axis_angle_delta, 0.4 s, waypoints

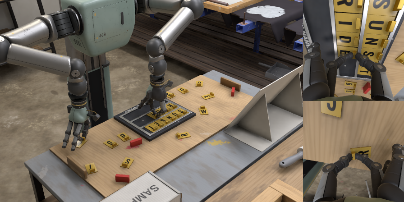R 359 -355 33, 2 -5 -100, 36 -93 6, 3, tips 0 -11 144, 23 95 135, 0 10 146, -23 91 138. L 463 -36 51, -6 0 -100, 100 0 -6, 3, tips 0 13 144, 23 -87 141, 0 -7 146, -23 -87 141. Base. Camera 1558 -1018 987, -65 57 -51, 67 74 -3

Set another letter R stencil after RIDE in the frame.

right position: 0.0 0.1 2.4; rotation: -0.34 -0.88 -0.32 0.2; gripper: 0.0; thumb: 0.0 1.9 -1.0; index: 0.0 -1.1 0.7; middle: 0.0 -2.9 -1.7; ring: 0.0 -0.2 0.1
left position: 0.0 0.2 -0.1; rotation: -0.29 -0.96 -0.06 0.3; gripper: 0.4; thumb: 0.0 0.1 0.0; index: 0.0 0.0 0.0; middle: 0.0 -0.1 0.0; ring: 0.0 0.0 0.0
base: 0.0 0.0 0.0
